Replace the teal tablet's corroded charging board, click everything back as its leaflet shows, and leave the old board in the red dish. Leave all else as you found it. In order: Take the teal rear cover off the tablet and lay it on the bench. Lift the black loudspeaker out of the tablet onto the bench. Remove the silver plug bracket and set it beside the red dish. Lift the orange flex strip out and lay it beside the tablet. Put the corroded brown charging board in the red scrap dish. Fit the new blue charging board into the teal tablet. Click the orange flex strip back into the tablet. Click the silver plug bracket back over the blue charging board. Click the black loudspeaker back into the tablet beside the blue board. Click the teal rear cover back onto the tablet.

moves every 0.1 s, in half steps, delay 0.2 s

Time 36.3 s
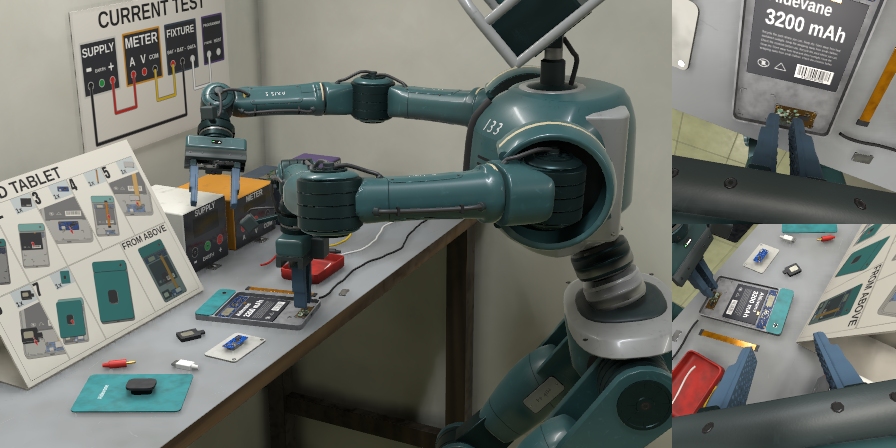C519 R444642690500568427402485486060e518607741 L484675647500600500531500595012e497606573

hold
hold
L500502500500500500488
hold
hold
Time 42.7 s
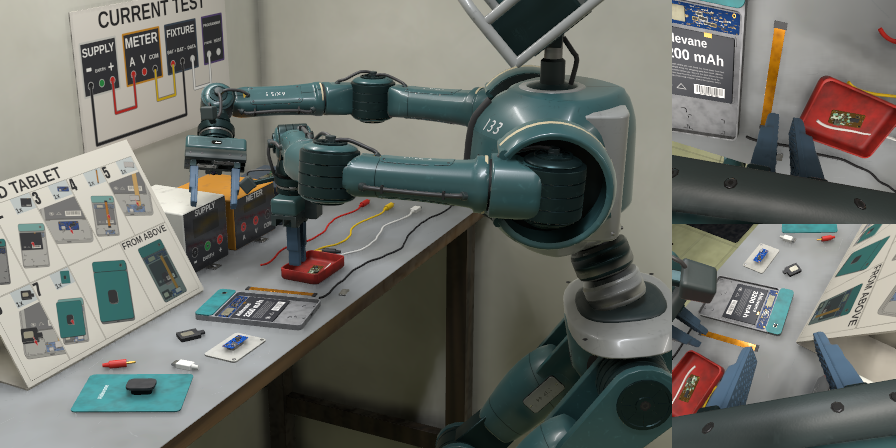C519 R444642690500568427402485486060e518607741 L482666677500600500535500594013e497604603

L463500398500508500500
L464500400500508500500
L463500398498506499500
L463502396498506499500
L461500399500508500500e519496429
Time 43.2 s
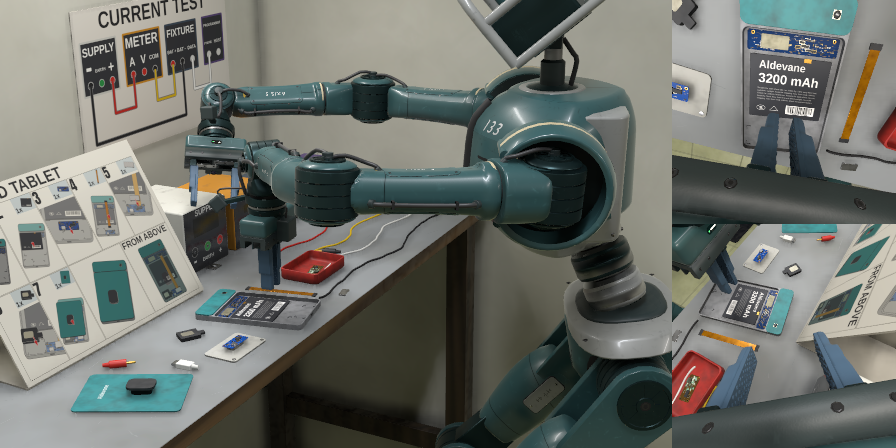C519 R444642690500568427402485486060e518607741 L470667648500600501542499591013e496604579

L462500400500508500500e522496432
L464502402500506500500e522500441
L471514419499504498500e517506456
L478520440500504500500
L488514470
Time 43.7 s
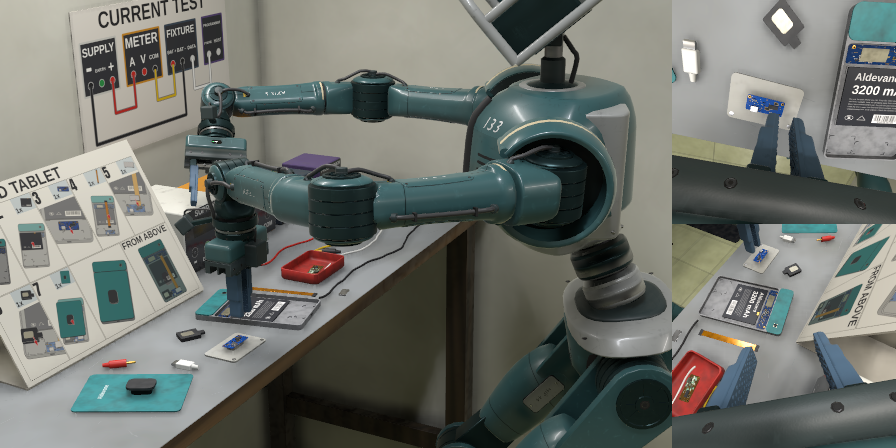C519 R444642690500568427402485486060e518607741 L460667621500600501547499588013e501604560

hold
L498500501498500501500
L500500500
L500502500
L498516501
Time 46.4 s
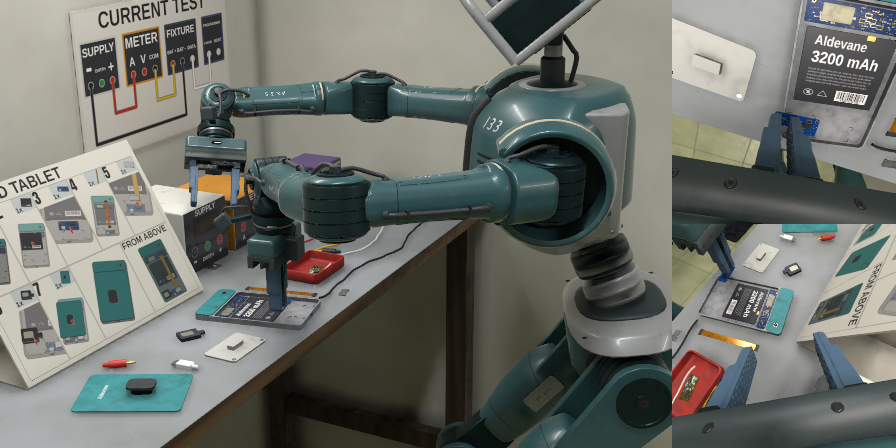C519 R444642690500568427402485486060e518606741 L476670638500600500536500593008e499605566

L514530515
hold
L500502500
L500500500
L500502500
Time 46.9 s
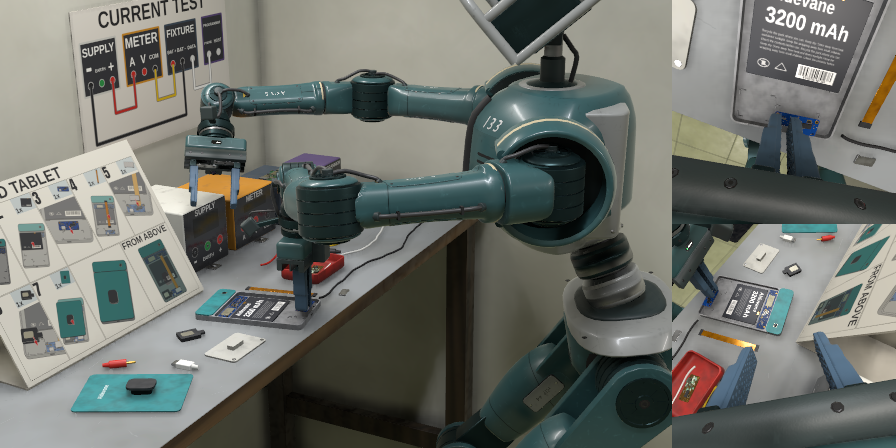C519 R444642690500568427402485486060e518606741 L485675647500600500531500595008e497608573

L500508500
L498516501
L498516501e499502504
L498510501
L500504500
L500504500
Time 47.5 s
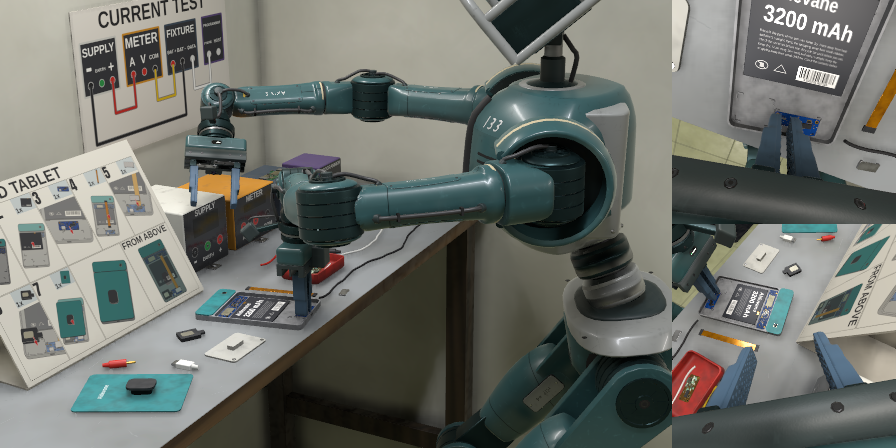C519 R444642690500568427402485486060e518606741 L485678647500600500531500595008e497609573

hold
hold
L500504500500500500510
L500504500500500500505
hold
hold
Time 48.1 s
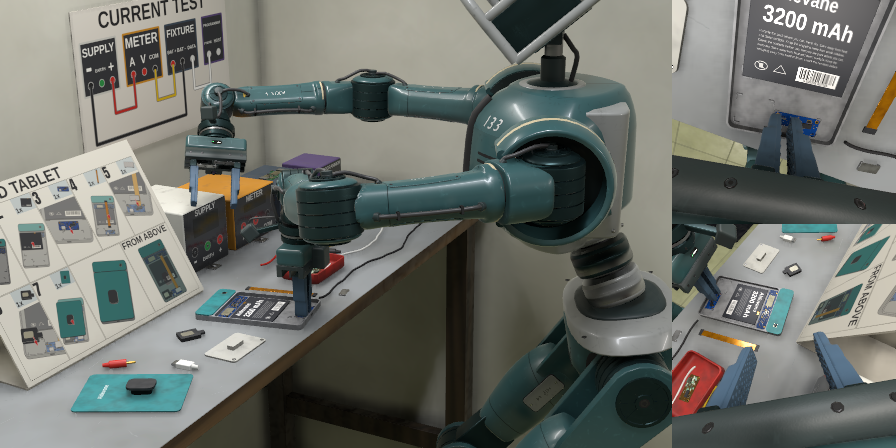C519 R444642690500568427402485486060e518606741 L484678647500600500531500595008e497609573

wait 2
L500476500
L500452506499500498509
L497450536
L497468569
L495482592e490488589
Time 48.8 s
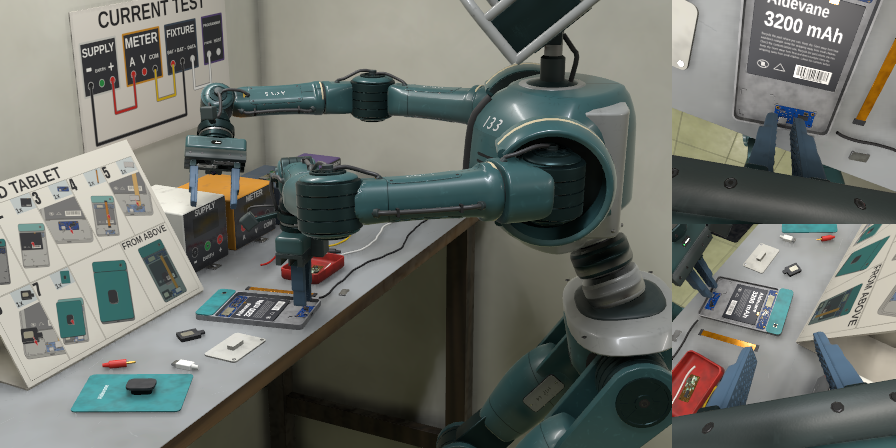C519 R444642690500568427402485486060e518606741 L484672648501600500531499595020e497606573

L496496594
L497514575501500502500
L497528552501500502500
L498524525
hold
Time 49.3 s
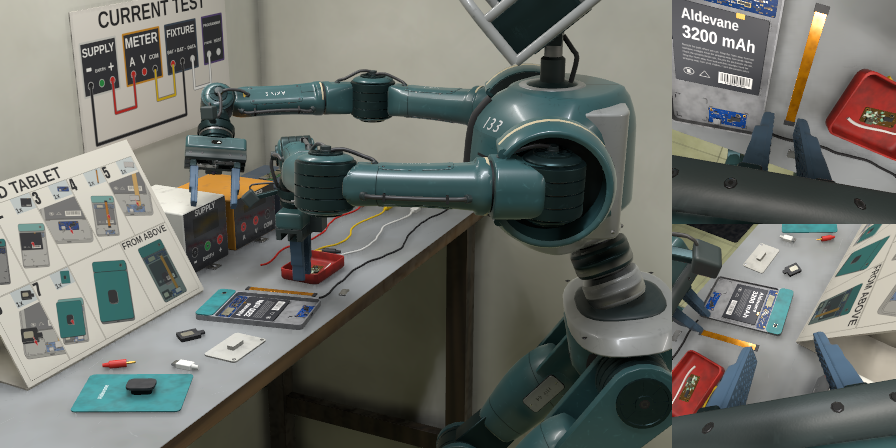C519 R444642690500568427402485486060e518607741 L484670669501600500531500595022e496605594

hold
hold
L500516500500500500496
L498530499
L499534498
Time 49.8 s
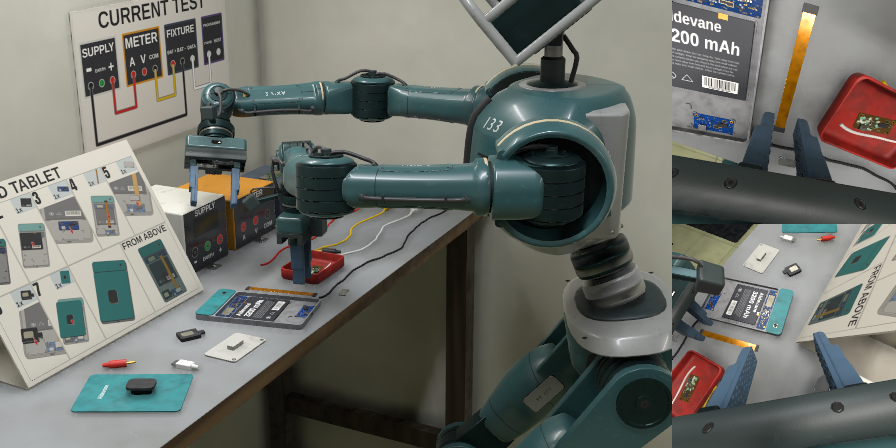C519 R444642690500568427402485486060e518606741 L484673671500600500531500595022e496607597

L499526498
L500516500
hold
hold
L498502501500502500482
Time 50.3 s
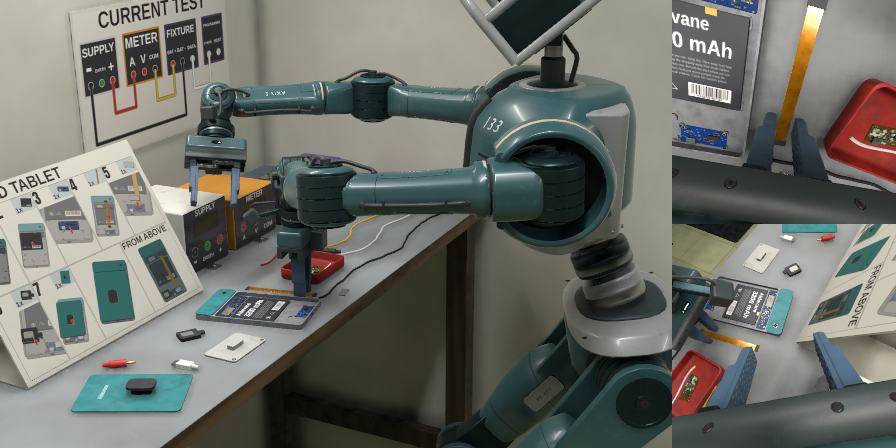C519 R444642690500568427402485486060e518606741 L484679671500600500531500595018e496611597

hold
hold
hold
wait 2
L499480498
L498458494
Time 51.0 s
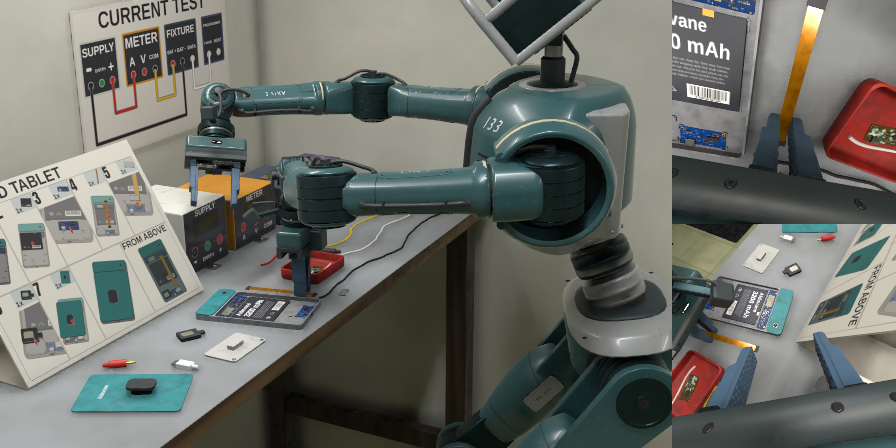C519 R444642690500568427402485486060e518607741 L484679671501600500532500595011e496611597

L496450476500498500500
L494462452e498474453
L488478431500498500500e500478430
L489496424
L492520444
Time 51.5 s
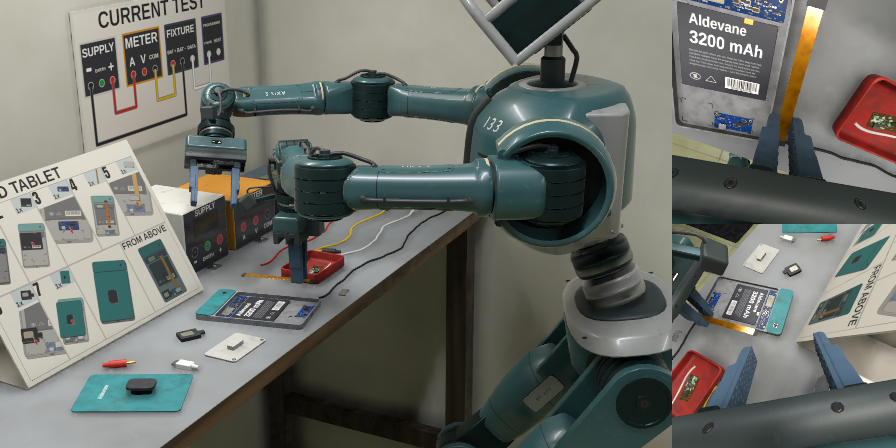C519 R444642690500568427402485486060e518606741 L482670664500600500531500595011e496606592

L494536470
L499530488
L499512496
hold
hold
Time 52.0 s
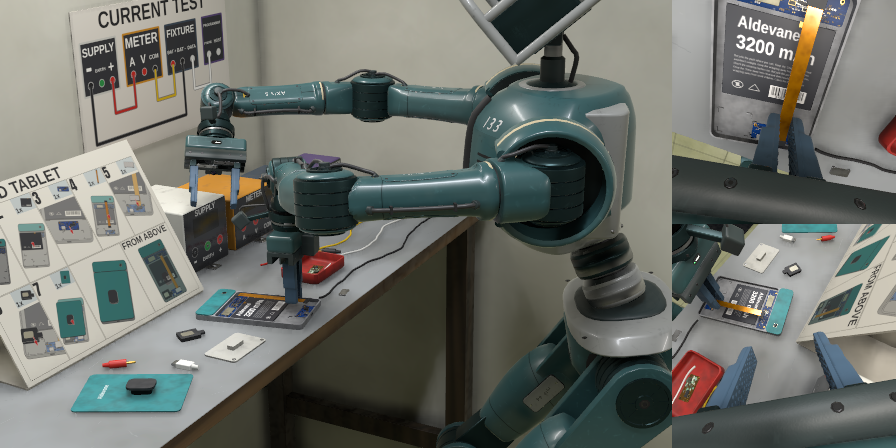C519 R444642690500568427402485486060e518606741 L480675654500600500531500595011e496608581

L499508502500498500500
L499518502
L499520502500498500500
L500516500
L500510500
hold
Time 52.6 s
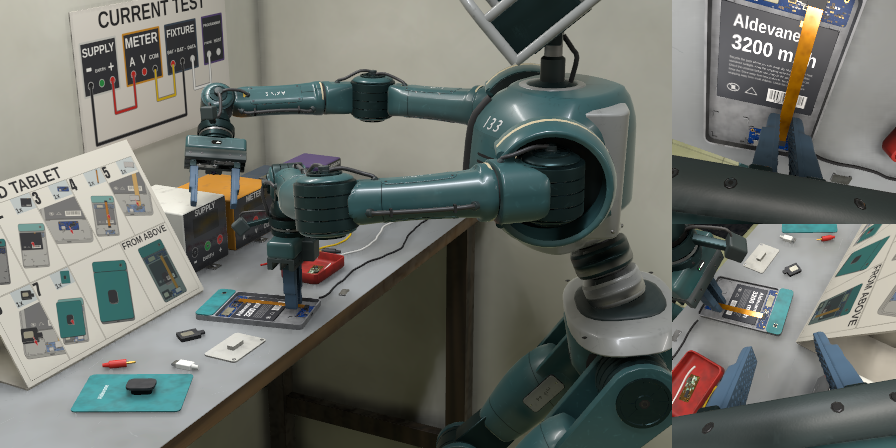C519 R444642690500568427402485486060e518606741 L480678654500600500529500596011e496609581

hold
L500502500
L500496500
L500494500
hold
hold
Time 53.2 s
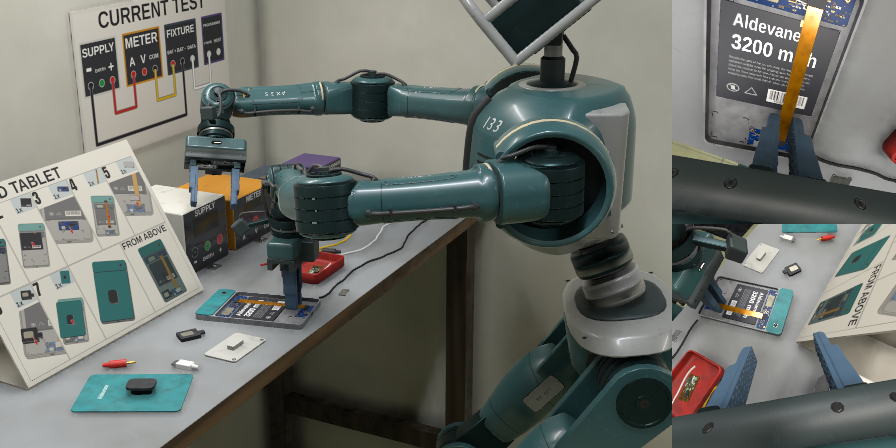C519 R444642690500568427402485486060e518607741 L480678654501600500529500596011e496610581

hold
L500500500
L500504500501500502510
L500504500500500500507
hold
hold
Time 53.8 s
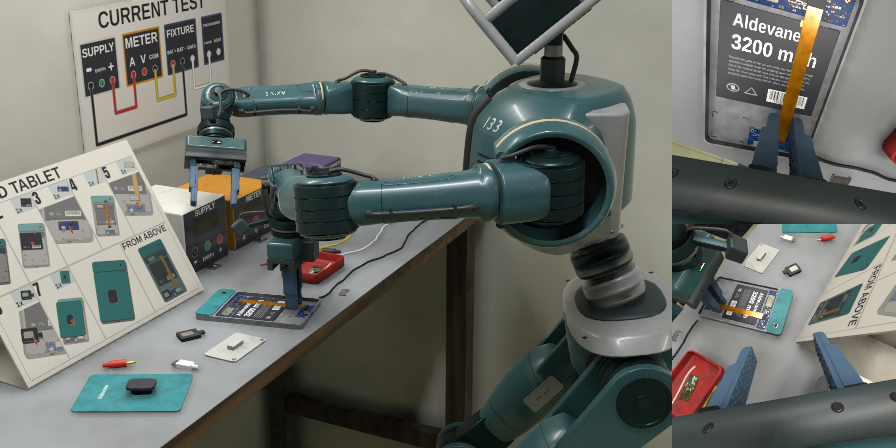C519 R444642690500568427402485486060e518606741 L480678654501600500529500596016e496610581

hold
hold
hold
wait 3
L500472500
Re500502500 L505448505500500500516e500468500
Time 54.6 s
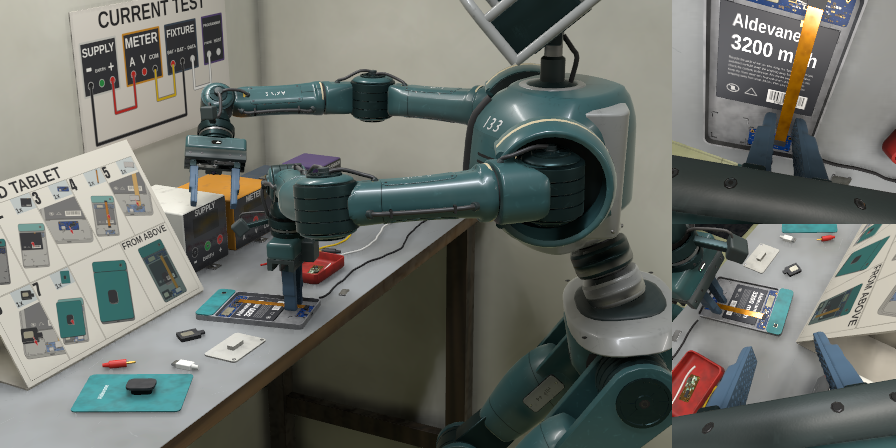C519 R444642690500568427402485486060e518606741 L480678654501600500529500596018e496610581

L530450527
L559472551500502500500
L575488565
L576500563500502500500
L561514550
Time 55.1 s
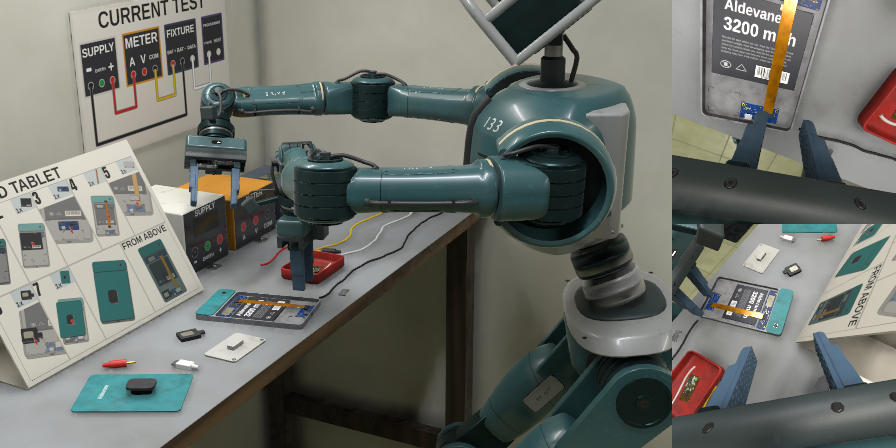C519 R444642690500568427402485486060e518607741 L486669660501600500530500595034e496605585

L543526536500502500500
L522520519
hold
L500500500
hold
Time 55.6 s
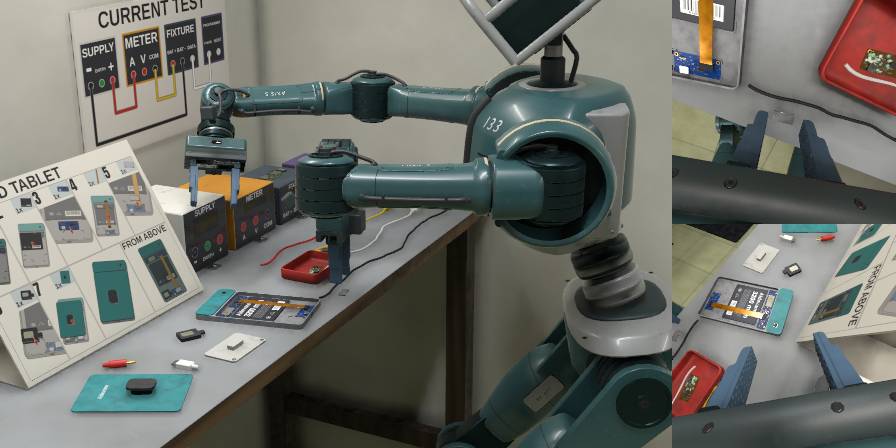C519 R444642690500568427402485486060e518607741 L501672671500600500531500595034e496607596

L500504500500500500496
L498516501
L496530501500498500500e499506504
L498532501e501508504
L498524501
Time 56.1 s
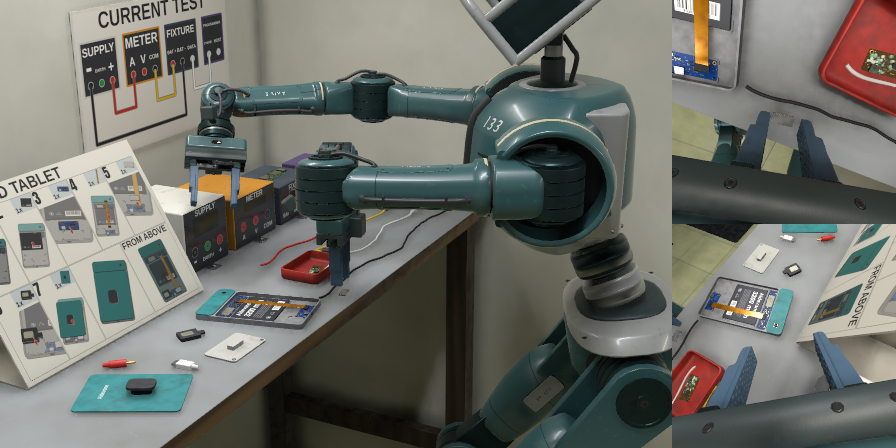C519 R444642690500568427402485486060e518607741 L500674671501600500531500595030e496608596

L500514500
hold
hold
hold
L500500500500500500470
hold
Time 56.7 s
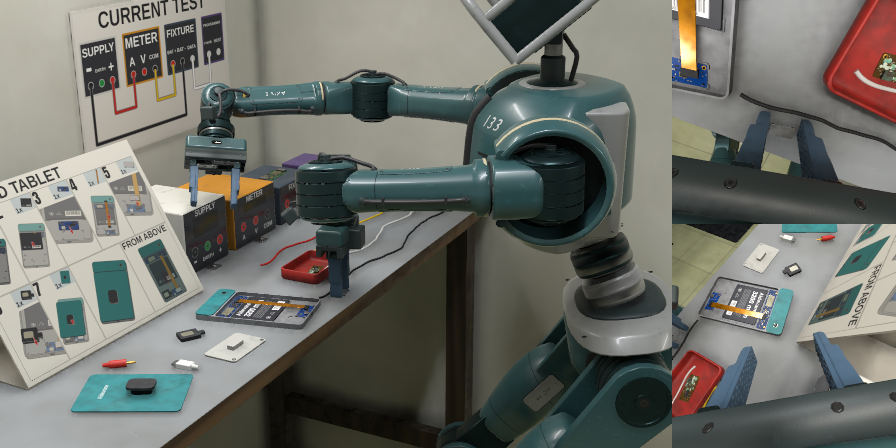C519 R444642690500568427402485486060e518607741 L500679671500600500530500595030e496609597

hold
hold
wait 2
L499474498
L496448493
L473450470
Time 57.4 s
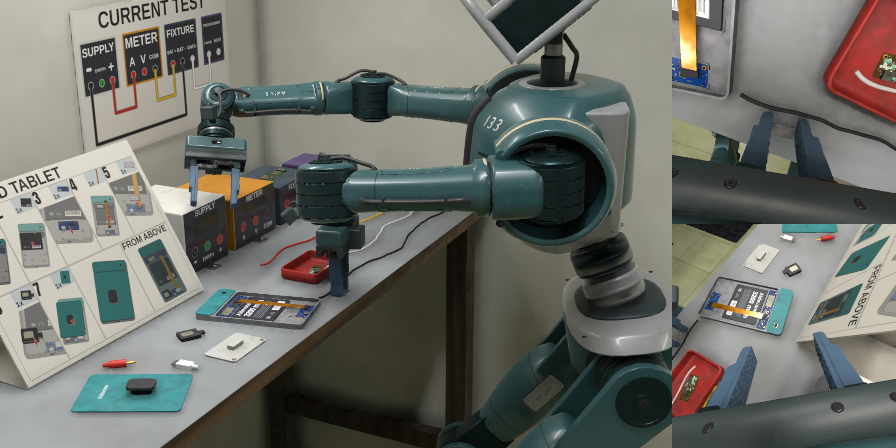C519 R444642690500568427402485486060e518606741 L500679671500600500530500595024e496609597

L450470445
L438486429
L438500429500498500500
L452522444
L470536464
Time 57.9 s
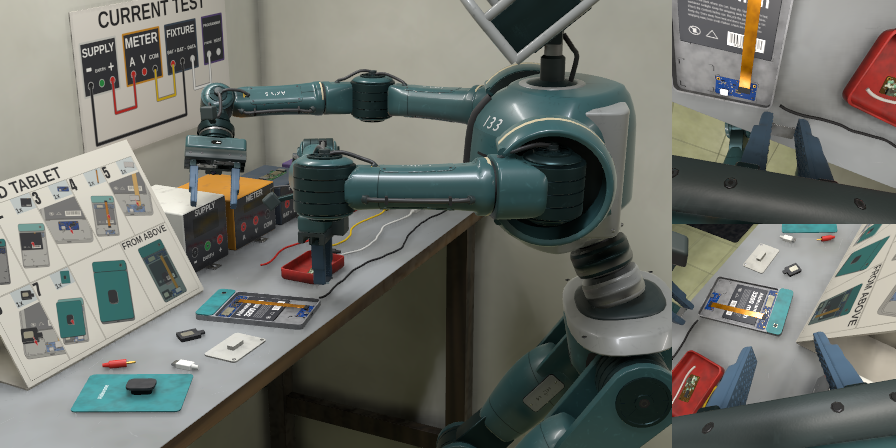C519 R444642690500568427402485486060e518606741 L491669661501600500530500595024e496605586

L488528485
hold
L500502500
hold
L500502500
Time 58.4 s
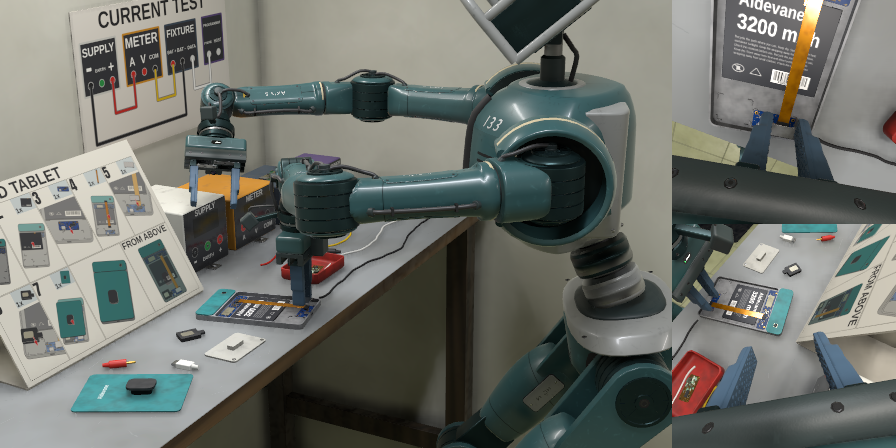C519 R444642690500568427402485486060e518606741 L484675653500600500529500596024e496608579

L498508501
L498516501e499500504
L501520502500498500500
L501516502
L500510500
hold
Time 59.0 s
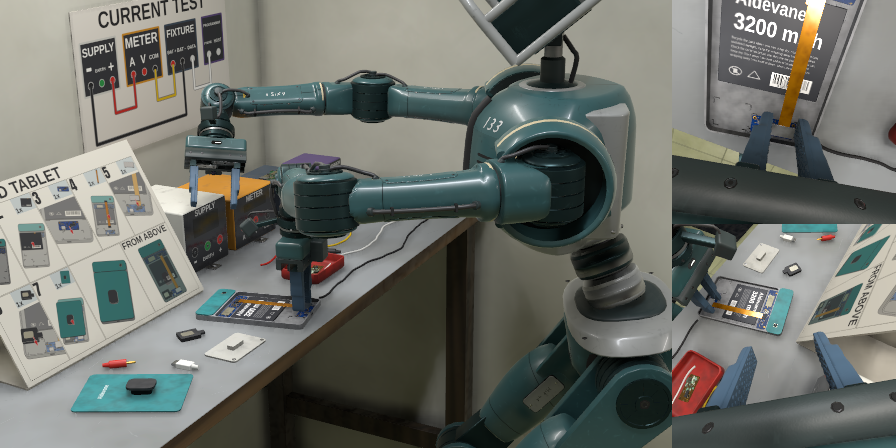C519 R444642690500568427402485486060e518607741 L484677653500600500529500596024e496608580

hold
L500502500
L500496500
L500494500
hold
hold
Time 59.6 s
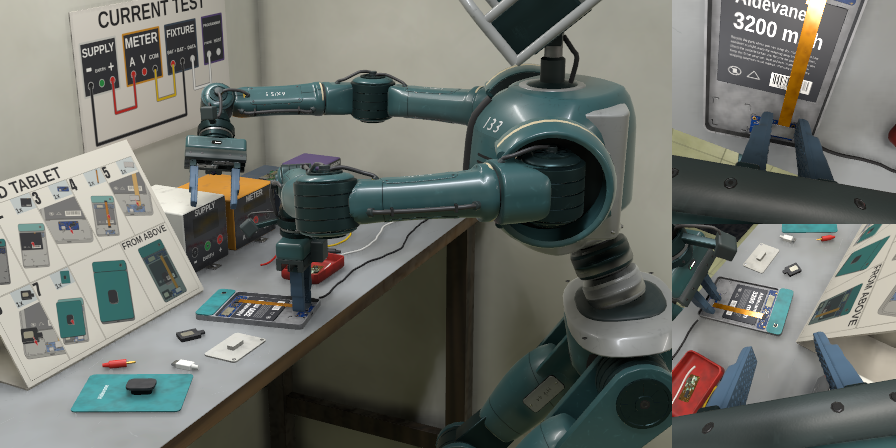C519 R444642690500568427402485486060e518607741 L484678653500600500529500596024e496608580

hold
hold
L500502500
L500506500500500500510
L500504500500500500506
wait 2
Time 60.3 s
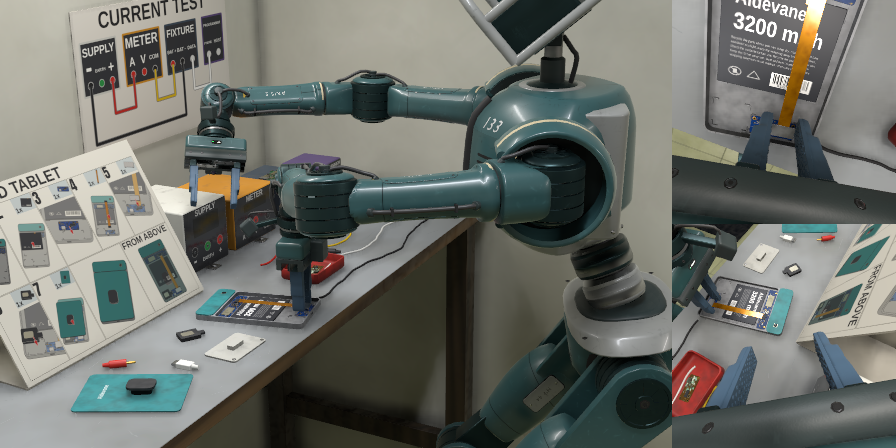C519 R444642690500568427402485486060e518607741 L484678653501600500529500596024e496609580

hold
hold
L500472500
L495448497500498500514
L476452486500486500500
L456472474500474500500
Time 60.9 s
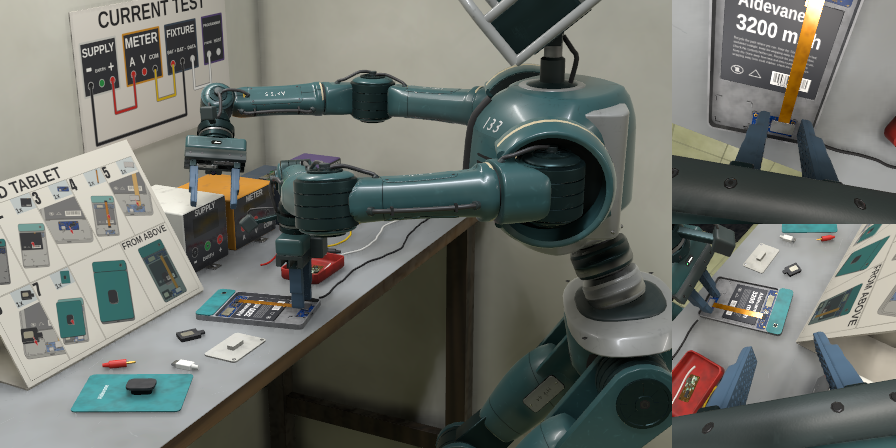C519 R444642690500568427402485486060e518607741 L484674653500600500529500596030e496608580

L441488466500466500500
L437496463500464500500
L434502461500462500500e503498487
L432502462500462500500e502498491
L435500463500462500500e501502496
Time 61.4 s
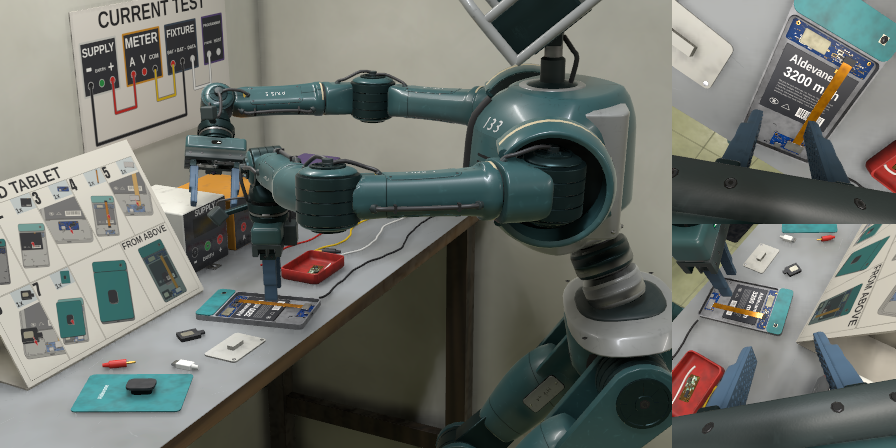C519 R444642690500568427402485486060e518607741 L470668646501600500503500600044e497605576

L435500463500462500500e500504500
L434502461499464502500e499502504
L435500463499464502500
L444510469500468500500
L459520478500476500500
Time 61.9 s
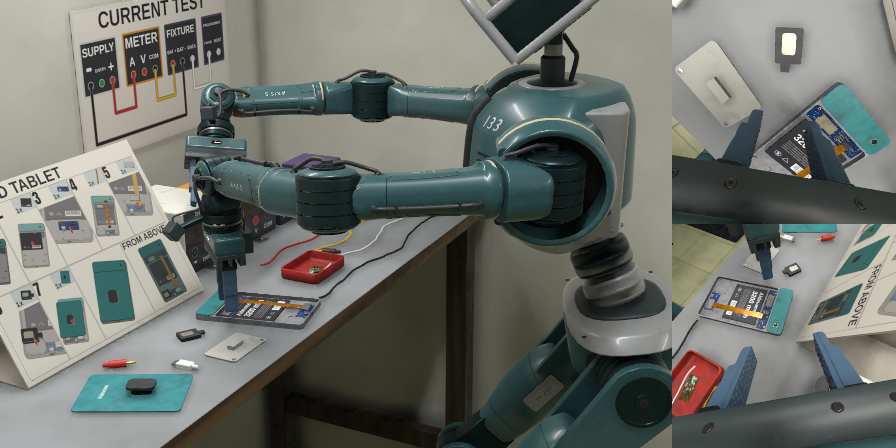C519 R444642690500568427402485486060e518607741 L452669636500600500468500595044e497605575

L476516486501486502500
hold
hold
hold
L500516500500500500473
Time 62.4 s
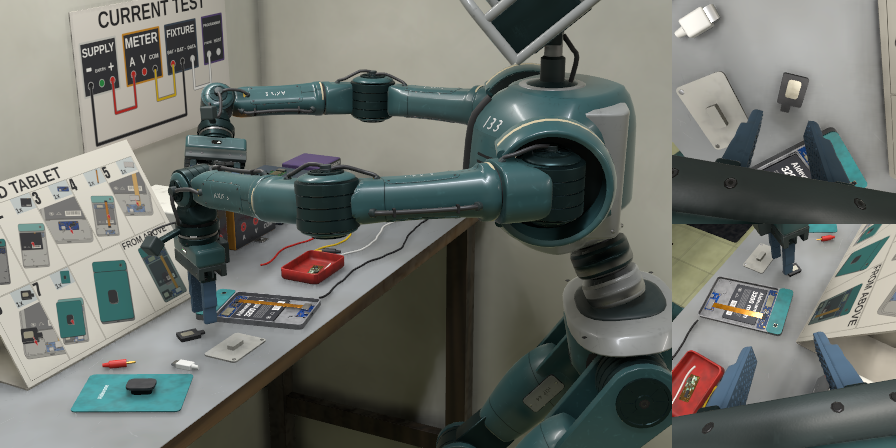C519 R444642690500568427402485486060e518607741 L445672632500600500454500589044e497608577

L500532500
L500536500
L500526500
L500514500
hold
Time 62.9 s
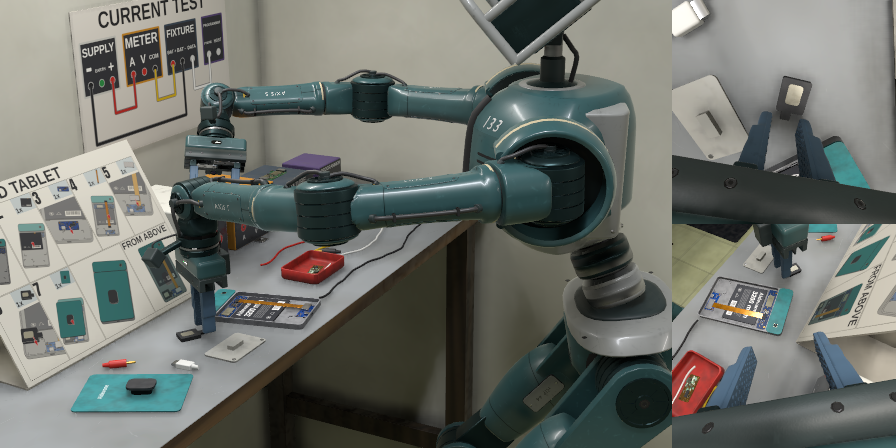C519 R444642690500568427402485486060e518607741 L445677632501600500454500589022e497610578

hold
hold
L500500500500500500483
hold
hold
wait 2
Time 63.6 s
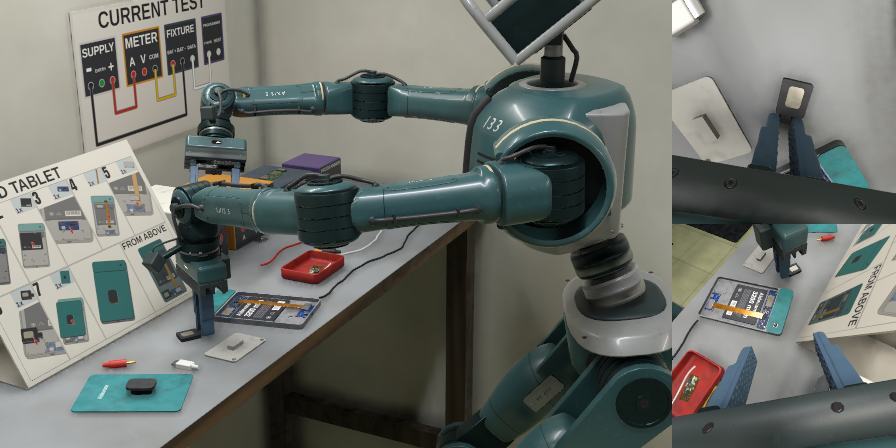C519 R444642690500568427402485486060e518607741 L445678632500600500454500589010e497611578

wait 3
L502474501
L505452503500498500500
L521452509500488500500e501470487
L539474515500476500500e502476485
L551490520500468500500
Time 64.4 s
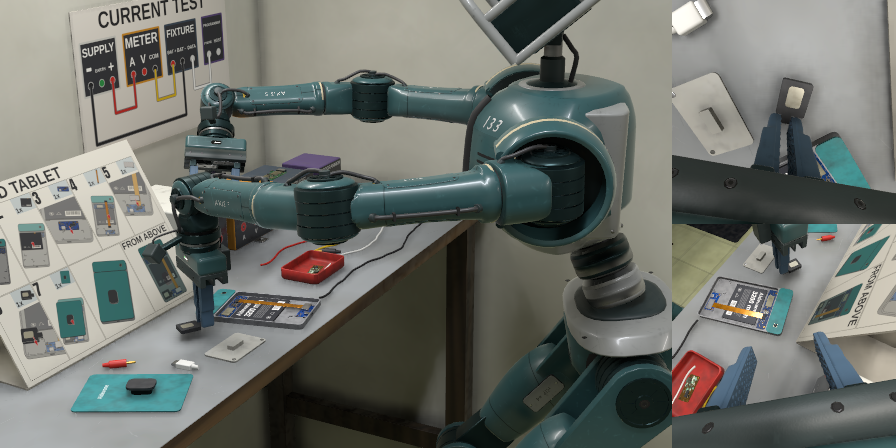C519 R444642690500568427402485486060e518607741 L445673632500600500454500589009e497609577

L557498522499466498500
L560498524499464498500
L559500522500464500500
L557500522500466500500
L557500522500466500500
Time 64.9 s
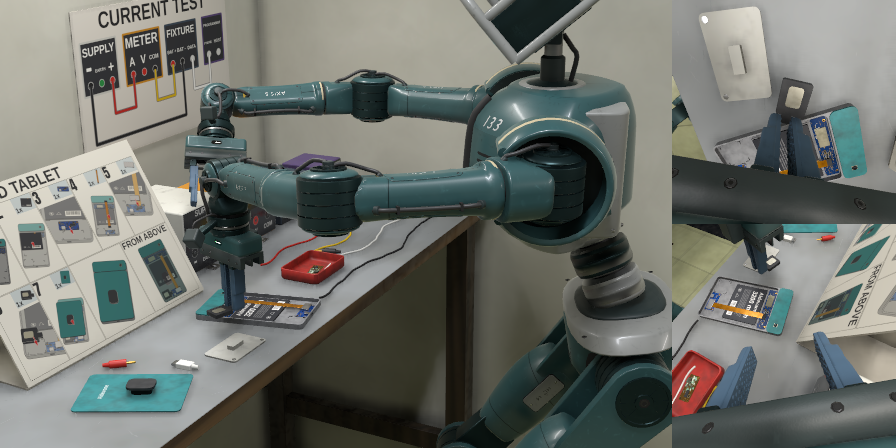C519 R444642690500568427402485486060e518607741 L459670637500600500432500573009e497605573

L558500524500464500500e501490498
L558500524500464500500e501486502
L558500524499464498500
L556504523499466498500
L541520516500474500500
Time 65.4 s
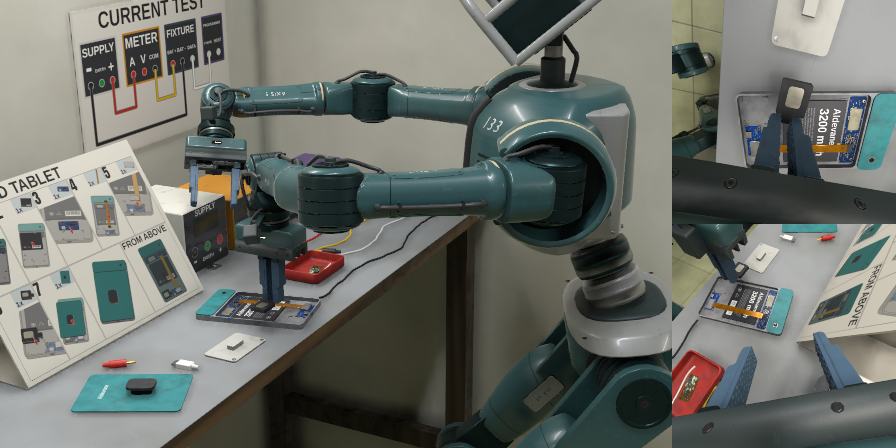C519 R444642690500568427402485486060e518607741 L474670643500600500412500548009e498603572

L527536509500484500500
L514528505
hold
hold
L498508501
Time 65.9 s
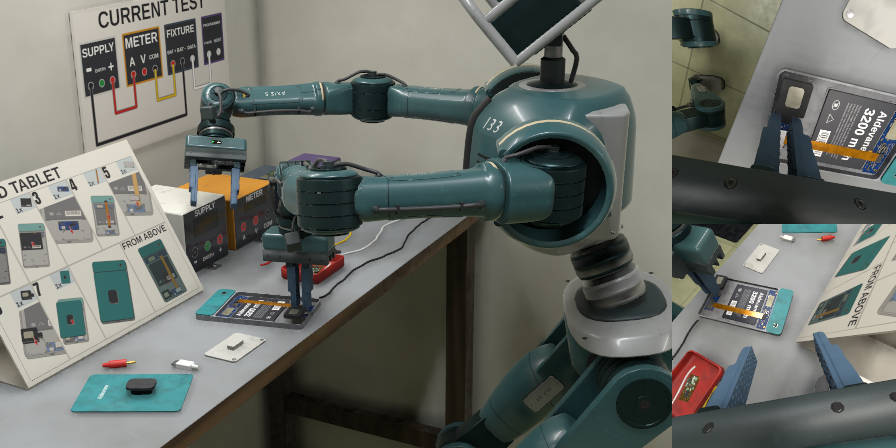C519 R444642690500568427402485486060e518607741 L484675647500600500404500529009e497605573

L498516501500502500500
L498516501
L500510500
hold
hold
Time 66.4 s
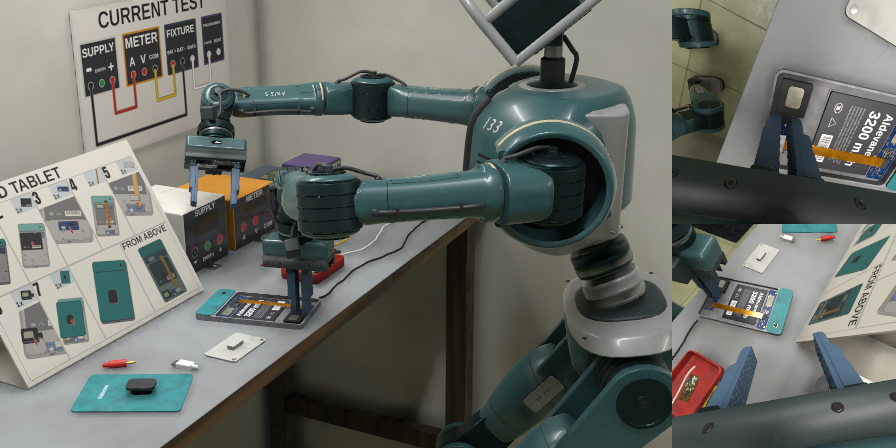C519 R444642690500568427402485486060e518607741 L484677647500600500405500530009e497607574

L500504500502500499510
L500504500502500499503
hold
hold
hold
hold
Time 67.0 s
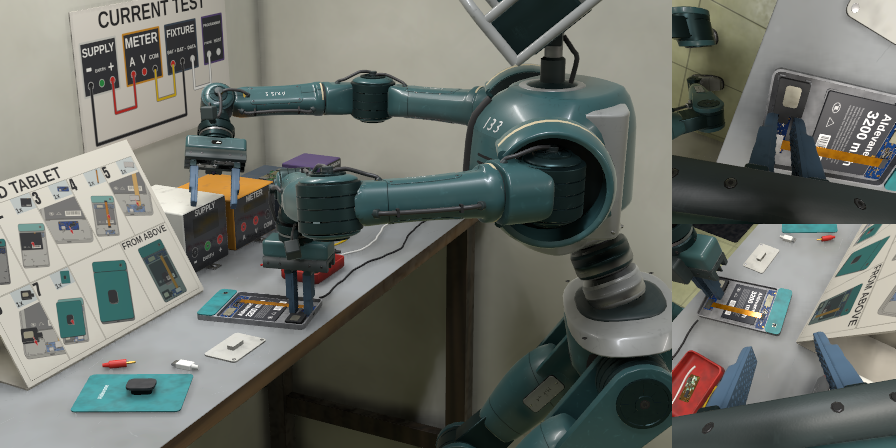C519 R444642690500568427402485486060e518607741 L484677647500600501405500530012e497607573

hold
L499492498
L499482496
L491484480
L486494462
L487508466
L494514483
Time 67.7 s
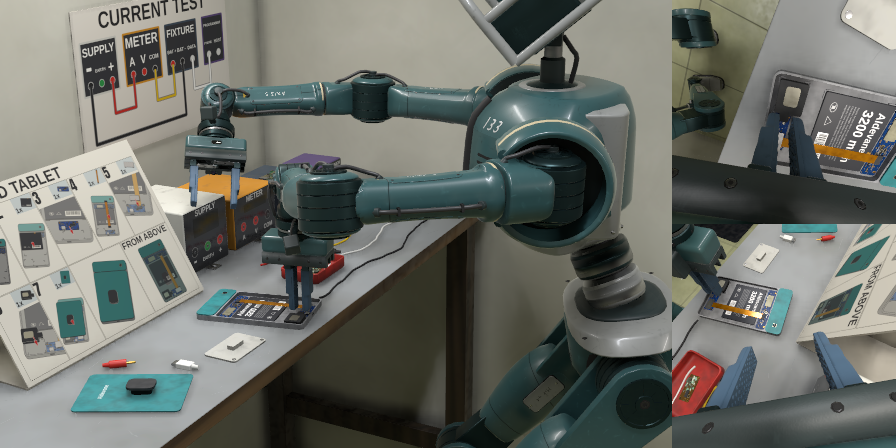C519 R444642691500568427402485486060e518607741 L483675645500600501405500530012e498606572

L499520496
L500518500
L500520500
hold
hold
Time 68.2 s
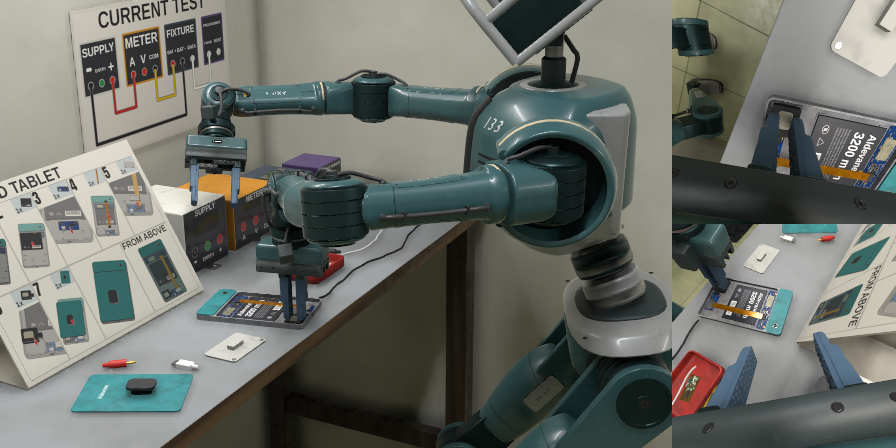C519 R444642690500568427402485486060e518607741 L481677640500600501405500530012e499607568

Re502500499 L492496508499500498540e497490511
L483476521500500500540
L463468547501498502537
L450476563
L462490545
L486498518500500500500
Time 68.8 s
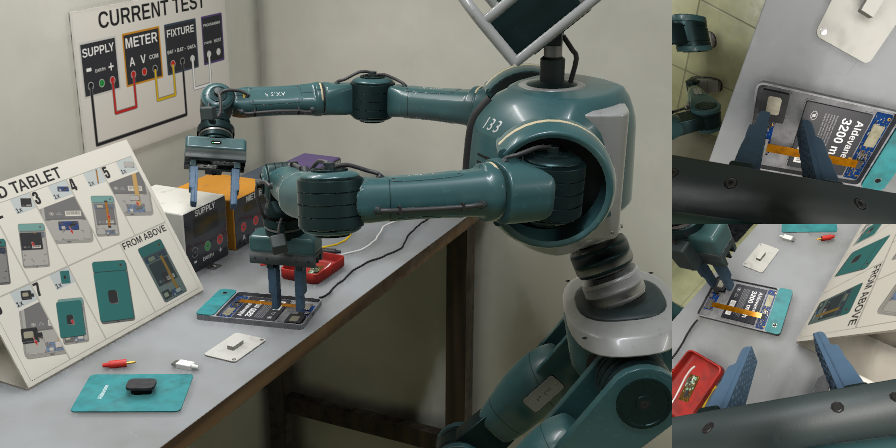C519 R444642690500568427402485486060e518607741 L477673645500600501404500530035e497605573

hold
hold
L487486483500498500500
L475474461500496500500
L460478434500494500500
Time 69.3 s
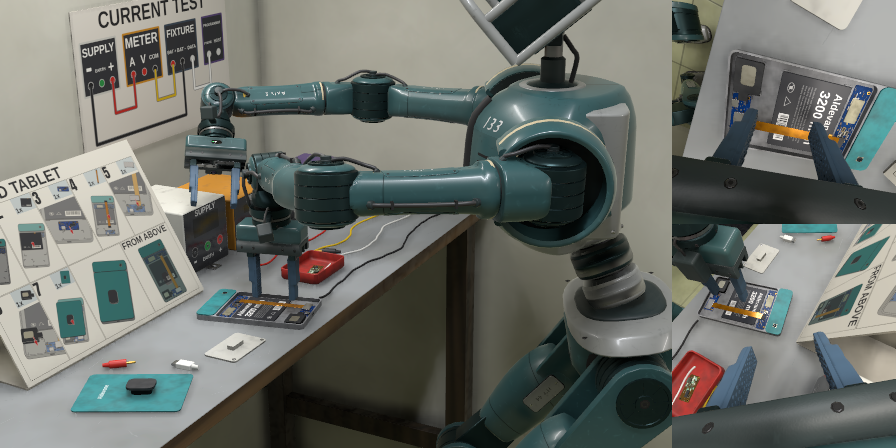C519 R444642690500568427402485486060e518607741 L473672651500600500404500529054e496605580

L449492416500492500500
L441500408500490500500e513498447
L440502404500490500500e514498451
L440500406500490500500e516496457
L442502404500490500500
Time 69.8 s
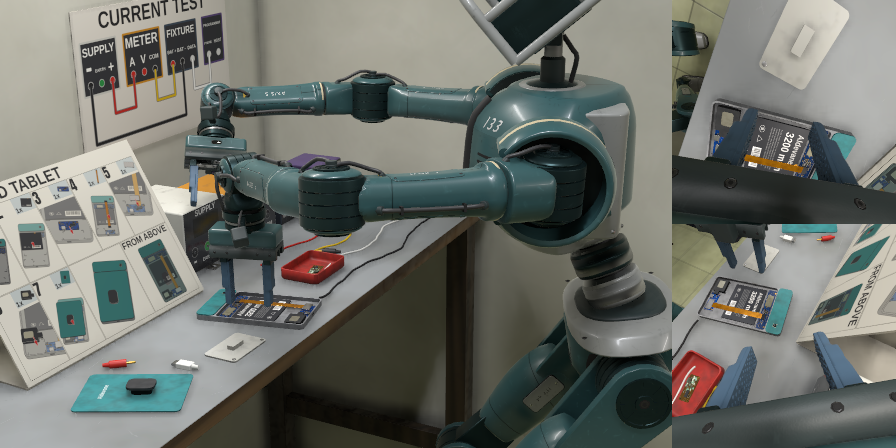C519 R444642690500568427402485486060e518607741 L461668634500600500403500523054e498604568

L441498408500492500500
L442498406500490500500
L443500407498490501500
L440502406498490501500
L440500406500492500500e497500505
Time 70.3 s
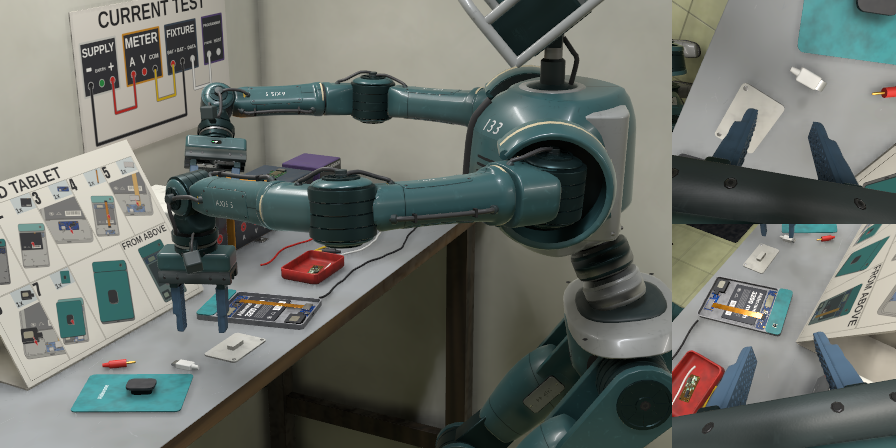C519 R444642690500568427402485486060e518607741 L445668609501600501401500515054e502605559

L443502409500492500500
L452512426499492502500
L465522447499494502500
L480516472
hold
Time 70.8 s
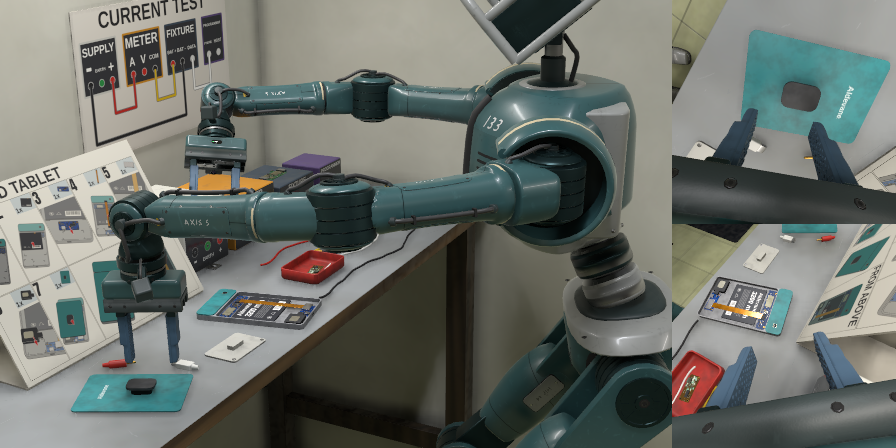C519 R444642690500568427402485486060e518607741 L430669586501600501400501506054e501607561

L499500498
L500500500
L500502500
L498514501
L498528501
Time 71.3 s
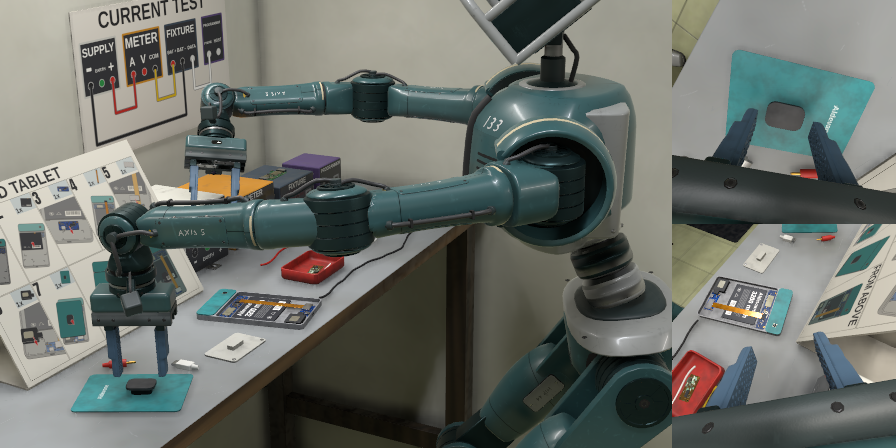C519 R444642690500568427402485486060e518607741 L428671582500600500400500505054e500608563

L498532501
L500526500
L500514500
hold
hold
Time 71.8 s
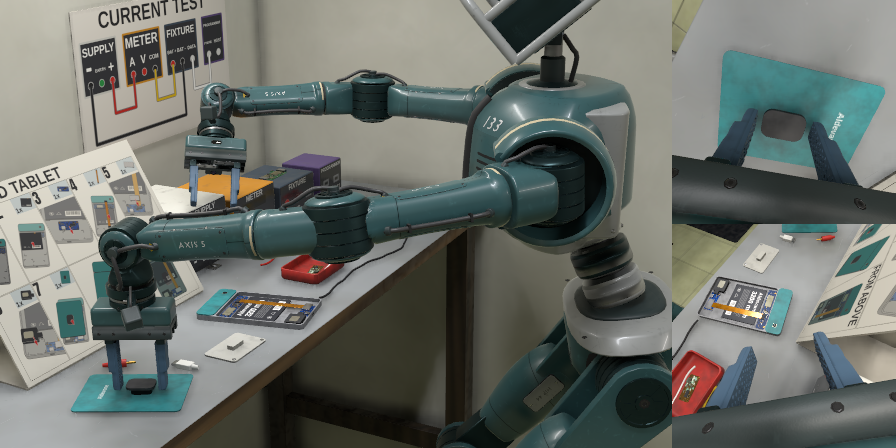C519 R444642690500568427402485486060e518607741 L427677582500600500400500506054e500611564

hold
L500500500500500500460
L500500500500500500460
L500500500500500500460
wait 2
L500500500500500500460
L500500500500500500490
